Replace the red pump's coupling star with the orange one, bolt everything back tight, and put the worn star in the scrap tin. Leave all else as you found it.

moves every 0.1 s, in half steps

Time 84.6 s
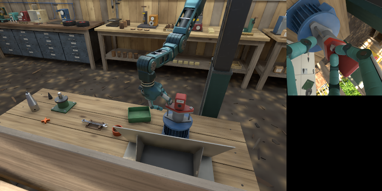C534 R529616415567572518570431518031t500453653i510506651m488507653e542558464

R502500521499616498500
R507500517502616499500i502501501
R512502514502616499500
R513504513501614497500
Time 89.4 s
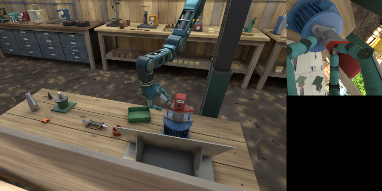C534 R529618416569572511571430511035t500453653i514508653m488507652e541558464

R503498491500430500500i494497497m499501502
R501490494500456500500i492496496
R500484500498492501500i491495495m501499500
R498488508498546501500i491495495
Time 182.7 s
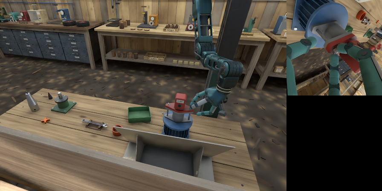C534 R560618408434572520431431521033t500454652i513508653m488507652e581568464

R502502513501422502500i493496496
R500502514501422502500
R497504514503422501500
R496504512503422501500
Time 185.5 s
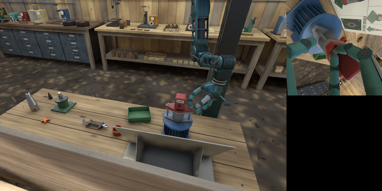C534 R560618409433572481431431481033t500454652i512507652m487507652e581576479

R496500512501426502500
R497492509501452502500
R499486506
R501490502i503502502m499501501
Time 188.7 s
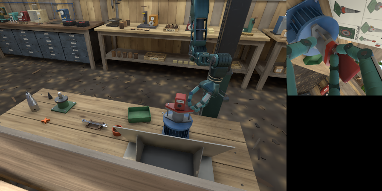C534 R560618410438572468436430467033t500454652i512507652m488507652e580579485

R496488505502470499500
R501486497503516501500
R504492488501570502500i504502502m497502501
R505498482500602500500
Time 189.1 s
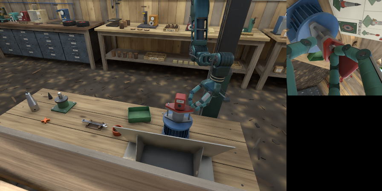C534 R560616409432572485430430485029t500454652i509505651m490506651e581577482

R504500481500612500500
R499500484500616500500i502501501
R494500487500616500500
R491502489499614498500
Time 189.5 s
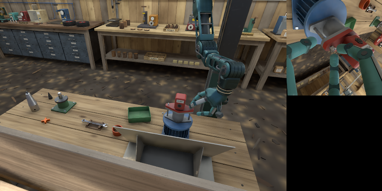C534 R560616407440571535439430536033t500454652i512507653m488507652e580564459

R489504491499614498500
R491508494499590498500
R494514499499544498500
R502514503500494500500
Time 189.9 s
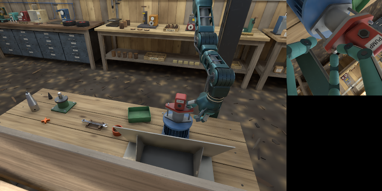C534 R558618406472572564470430565034t500454652i512507653m487507652e574551446

R510506508500452500500
R511504509500430500500m502499500
R509504513500422500500i499499499m503498500
R506502513500420500500i498499499m504498500
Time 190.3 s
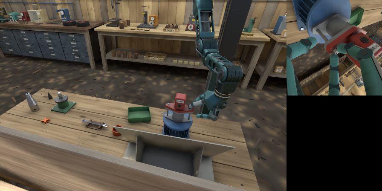C534 R560618407445572542443431544034t500454652i513508653m487507653e579561455

R504502514500420500500i496498499
R503502512501422502500i495497498m504497499
R502502513501422502500i494497498m505497498
R499502513501422502500m505497497
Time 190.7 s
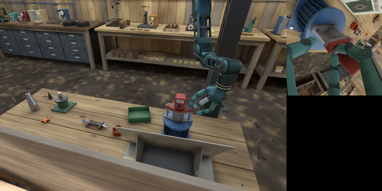C534 R560618408431572505428431506033t500454652i512507653m487507654e582572470

R497502514503422501500
R496502512503420501500
R493502512500422500500
R495496511500438500500
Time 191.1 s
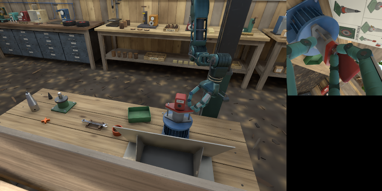C534 R560618410439572468436431468033t500454652i512507653m488507653e580579485

R498488504501468502500
R500488500i500500499m499500500
Ri503502500
R501498502i503502501
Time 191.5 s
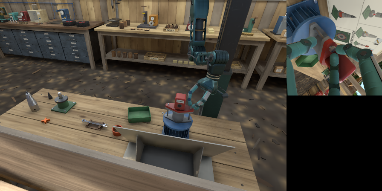C534 R560616409441572463439430462032t500454652i511507652m489506652e579580488

hold
hold
hold
R502500492500548500500
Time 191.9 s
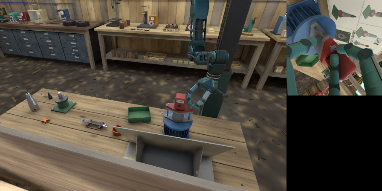C534 R559616410439572466438430464033t500454652i512507652m488507652e579580488

R503500483500594500500
R504498478500614500500
R501500480499616498500
R496500483499616498500
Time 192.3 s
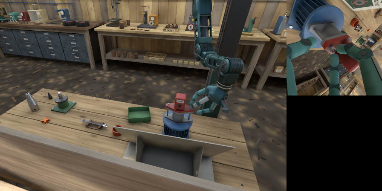C534 R560616407434572522432430523033t500454652i512507652m488507652e582570467

R492500488499614498500
R489502491499614498500
R488506493499606498500
R492512496500568500500
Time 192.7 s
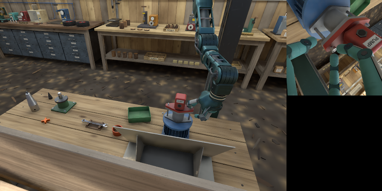C534 R559616406465572560464430562033t500454652i512507652m488507652e575554448

R500514500500520500500
R506510506499470498500
R508506509499438498500
R511504512500424500500m502499499
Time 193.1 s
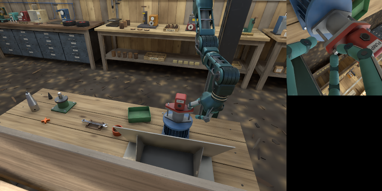C534 R559618406455572553453431555034t500454652i513507653m486508653e577556450

R508502512500422500500m504498499
R506502513500422500500m505497499
R504502514501420502500i498499499m505497499
R502502513501420502500i497498499
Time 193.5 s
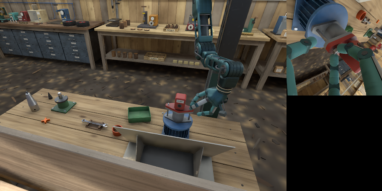C534 R560618408434572520431431521034t500454652i513508653m488507653e581568464

R499502513501422502500i495497498m505497498
R496502512501422502500
R496502512501420502500
R493504512502420499500
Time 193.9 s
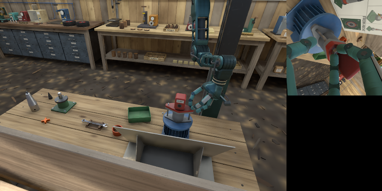C534 R560618409433572481431430481033t500454652i512507653m488507653e581576479

R492502510502426499500
R496494505501454502500i500500499m500500499
R498486501501490502500m499500499
R503490493502544499500m498501499
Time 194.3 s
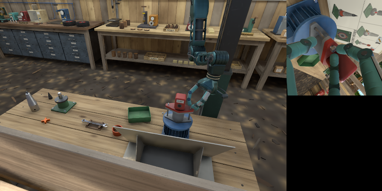C534 R559616410440572465438430464032t500454652i512507652m489506652e579579487

R506496484500590500500m499501500
R507500481501610502500i500500501
R501500483500614500500m500500501
R496498486499614498500
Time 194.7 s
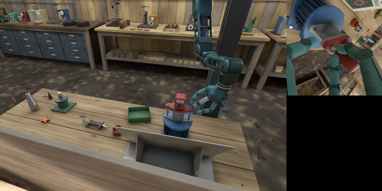C534 R560616407434572522432430523033t500454652i512507653m487507652e582570467

R492500488499616498500
R489504491500616500500
R487506492500606500500
R492510496499566498500
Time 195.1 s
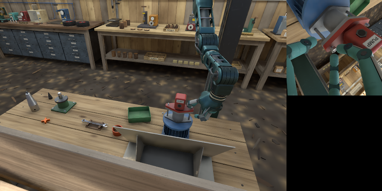C534 R558616406469572563469430564033t500454652i512507653m487507653e575553447

R499514503499518498500
R507512507500470500500
R511506509500438500500m501499500
R511502512500424500500m503498499
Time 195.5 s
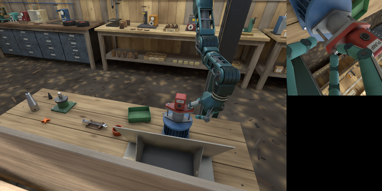C534 R559618406455572553453431555035t500454652i513507653m487508653e577556450

R506502513500422500500i499500499m504498498
R503502512500422500500i498499498m505497498
R503502512500422500500m505497498
R502502513501422502500i497498498
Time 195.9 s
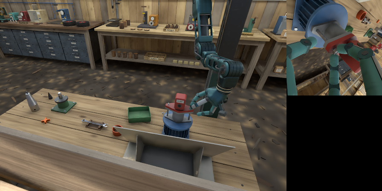C534 R560618408434572520431431522033t500454652i513507652m488507652e581568464

R499502513501420502500i496498498
R499502513503420501500
R496504512503422501500
R495504511501422502500
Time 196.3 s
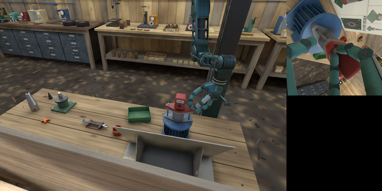C534 R560618409432572486429431486033t500454652i512507652m488507652e581576479

R494502509500426500500
R496494505500452500500i500500501m499501500
R497486502
R500490500503496501500i500500502m497502501
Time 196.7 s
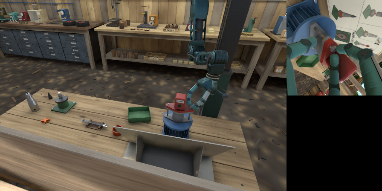C534 R559616410441572463438431463033t500454652i512507652m488507652e579580488

Ri500500501m499501501
hold
Ri500500499m501499500
hold
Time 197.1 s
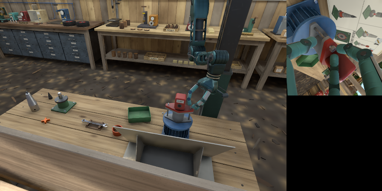C534 R560616410441572464439431462033t500454652i512507653m487507653e579579488

hold
R502500492500546500500
R504500485500594500500
R506500479500614500500
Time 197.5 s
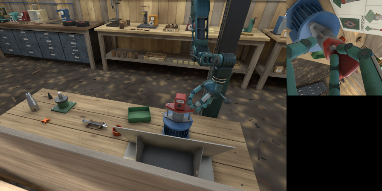C534 R560616409431572492428431492033t500454652i512507652m488507653e581576479

R501500480500616500500
R494498484500616500500
R491500487499614498500
R489504491499614498500
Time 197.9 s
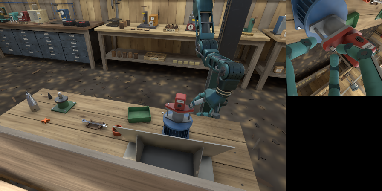C534 R559616406449572547447430549033t500454652i512507652m488507653e580562456

R488506493499606498500
R493510497500566500500
R498514501500518500500
R506510506500472500500
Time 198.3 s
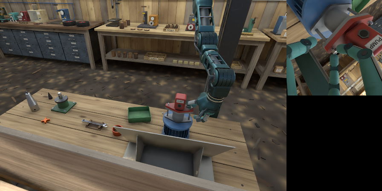C534 R558618406470572563468430564034t500454652i512507652m487508653e574551446

R510504508497440499500
R511504512500424500500m503498498
R506502513500420500500m504498498
R505502511500420500500i499499500m505497497
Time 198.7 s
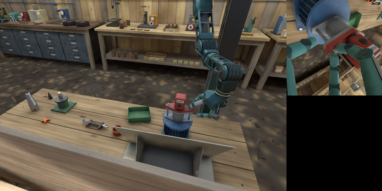C534 R560618407442573537439431540034t500454652i513508653m488507652e579562456

R503502512501422502500i498499500
R502502513501422502500i497498499
R499502513501422502500i495497498m504498499
R497502514501420502500i494497497m503498500
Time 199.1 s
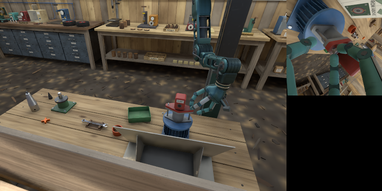C534 R560618408431572500428431501033t500454652i513507653m488507652e582573471

R496502512503420501500
R493504512503422501500
R493502512500428500500
R496494508500452500500
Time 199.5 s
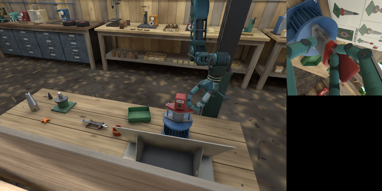C534 R560617410440572465437430465032t500454652i512507652m488507653e580579486

R498488501503488501500i501501500m500500499
R503490493503544501500i502501501
R506496484500590500500
R507500481500610500500m499501501
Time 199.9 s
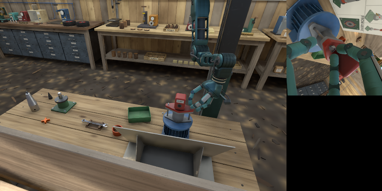C534 R560616408431572492428431492033t500454652i512507653m488507652e581576479

R501500483500614500500
R494498484500616500500
R492500488499616498500
R489504491499616498500
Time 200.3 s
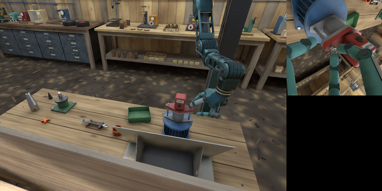C534 R559616406444572542443430543033t500454652i512507653m488507653e580562456

R488508493499606498500
R493510497500566500500
R498512501500520500500
R506510506500472500500
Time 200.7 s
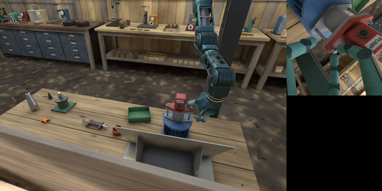C534 R558617406470572563469430565034t500454652i512507653m487508653e574551446

R510506508499438498500
R511504512500422500500m503498499
R506502513500420500500i499499499m504498498
R503502512500422500500i497499498m505497497
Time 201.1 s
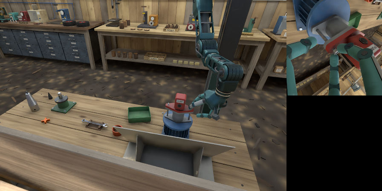C534 R560618407445572542443431544034t500454652i513508653m487507653e579562456

R503502512501422502500i496498498
R502502513501422502500i496497498m505497498
R501502512501420502500i495497498
R499502513503420501500m504497499
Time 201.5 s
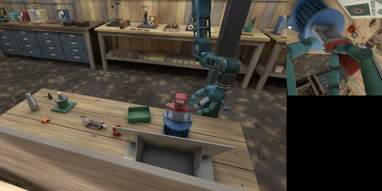C534 R560618408431572505428431506033t500454652i512507652m488507652e582573472

R496502512502422499500
R495502511500422500500
R495500511501426502500
R496494508501452502500
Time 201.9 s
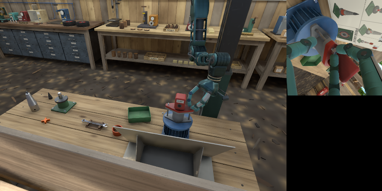C534 R560617410440572465438430465032t500454652i512507652m488507653e580579486

R498488504
R500490500i502501501m498501500
R502496499
Rm497502501
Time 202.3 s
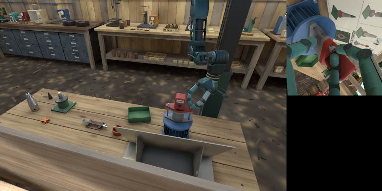C534 R559616409441572463439430462031t500454652i511506652m489506652e579579488

hold
hold
hold
R503500493500548500500
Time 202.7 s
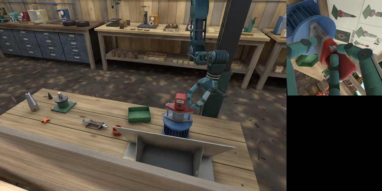C534 R559616410440572466438430464033t500454652i512507653m488507652e579579488

R504500485500594500500
R506498479500614500500
R501500480500616500500
R496500483499614498500
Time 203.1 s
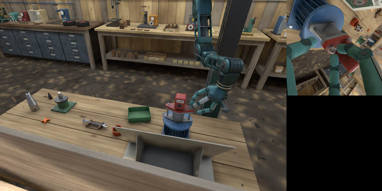C534 R560616407433571522432430522033t500454652i512507653m488507652e582570467

R491500487499614498500
R489502491499616498500
R488506493499606498500
R493510497500566500500
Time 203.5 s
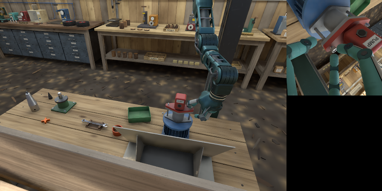C534 R559616406465572560464430562033t500454652i512507653m488507652e575554448

R500514500500520500500
R506510506499472498500
R510504508499438498500
R511502512500424500500i499499499m502499500
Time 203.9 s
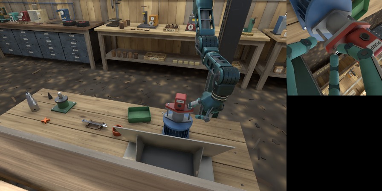C534 R559618406455572553453431555035t500454652i513508653m487508653e577556450

R509502513500422500500i497499499m503498500
R504502514500420500500i496498498
R503502512501420502500m504498499
R502502513501422502500i495497498
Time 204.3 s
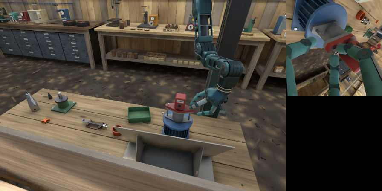C534 R560618407434572520431431521033t500454652i512507652m487508654e581568464

R500502514501422502500m505497496
R498504516501422502500
R497504514503422501500
R494502513503422501500i501501500m501500500
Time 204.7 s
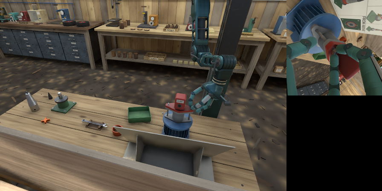C534 R560618409433572481431431481033t500454652i511507652m488507652e581576479

R493502512500428500500
R496494508500454500500i502501500m501499501
R498486501503490501500m502499501
R502490492503544501500i500500501
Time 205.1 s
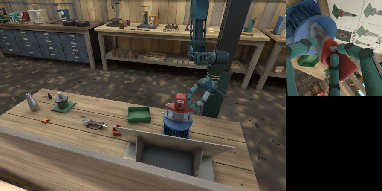C534 R559616410439572467436431466034t500454652i513508652m488507653e579579487

R504496485500590500500i499500500
R505500482500610500500m500500499
R502500482500614500500
R496498483500616500500
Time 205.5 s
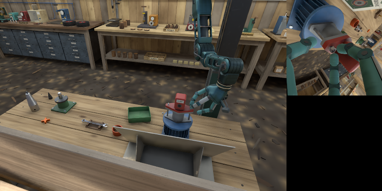C534 R560616407432572514430430515033t500454652i513507653m489506653e582570467

R492500488500616500500
R489504491499614498500
R488506493499606498500
R493510497499568498500m499500500
